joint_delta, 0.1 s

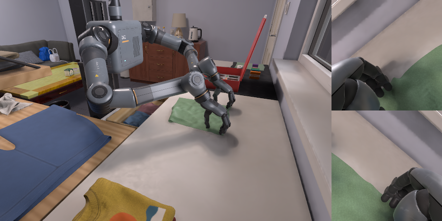R joints 30 46 -40 104 26 -70 52, 630 -198 778, 1 0 -100, 100 -3 1, 41, tips 17 18 124, 26 75 125, 6 76 125, -15 76 121. L joints 61 40 -74 97 33 -67 78, 635 30 780, 0 -2 -100, -100 3 0, 42, tips 17 -18 124, 26 -76 125, 6 -76 125, -15 -76 121. Torso joints 553. Base. Camera 673 -876 1199, -33 82 -47, 93 37 0

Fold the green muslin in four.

R498497498494497505500501t500500500i500499500m500500500r500500500 L497497498494496504501499t500500500i500500500m500500500r500500500 B500500500
